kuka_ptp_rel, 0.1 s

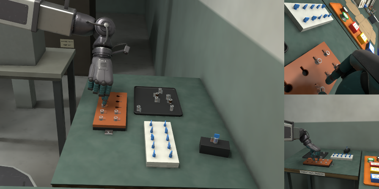R joints 7 77 82 -36 -84 90, 571 -171 51, -14 4 -99, -7 -100 -3, 0, tips 21 31 122, 21 64 123, 6 29 74, -8 26 66, -19 29 67. Torso joints 679. Base. Camera 449 -970 495, 27 84 -46, 96 -28 7

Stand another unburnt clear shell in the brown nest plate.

PTP_REL {A1 -0.46, A2 0.53, A3 18.7, A4 0.51, A5 -1.69, A6 2.48}
GRIP(0.8)
